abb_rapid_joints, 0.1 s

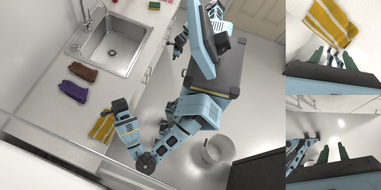R joints -2 83 -48 122 44 -50 43, 172 -414 774, 2 1 -100, 17 -98 0, 30. L joints 48 57 -39 121 68 -105 70, 382 312 1006, 9 0 -100, 37 -93 4, 63. Torso joints 519. Base. Camera 199 672 2173, 7 -43 -90, -95 -31 7
T_ROB_R: MoveAbsJ [-1.6,82.6,-48.1,122.2,43.8,-49.7,42.5], vmax, fine, tool0;
T_ROB_R: g_MoveTo 30.4;
T_ROB_L: MoveAbsJ [48.1,56.7,-39.1,120.7,68.0,-104.6,70.4], vmax, fine, tool0;
T_ROB_L: g_MoveTo 62.9;
Set_torso [519.5];
Set_base [0.0,0.0,0.0];

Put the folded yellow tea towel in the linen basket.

T_ROB_R: MoveAbsJ [-1.6,82.7,-48.1,122.3,43.7,-49.6,42.6], vmax, fine, tool0;
T_ROB_L: MoveAbsJ [52.7,55.4,-43.1,115.6,68.8,-103.5,61.1], vmax, fine, tool0;
